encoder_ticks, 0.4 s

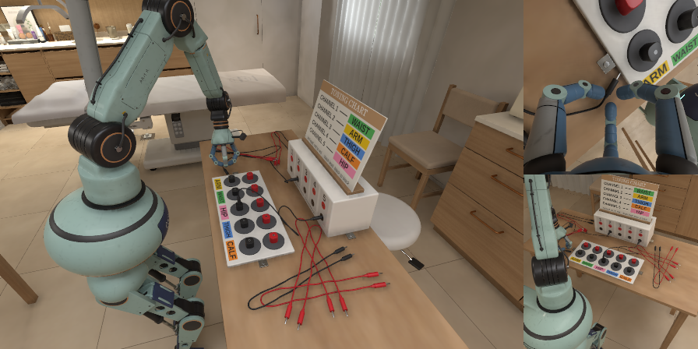R joints -42 33 116 -29 44 -139, 295 206 29, -3 -37 -93, -89 -41 19, 20, tips 0 -18 133, 15 9 132, -16 9 132. Torso joints 272. Base. Camera 232 -704 612, 18 80 -57, 97 -24 -2
1568,2428,3373,1715,2553,467,20,0,-18,133,15,9,132,-16,9,132,272,0,0,2048

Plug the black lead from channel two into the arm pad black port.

1565,2442,3405,1646,2504,460,20,0,-18,133,15,9,132,-15,9,132,272,0,0,2048
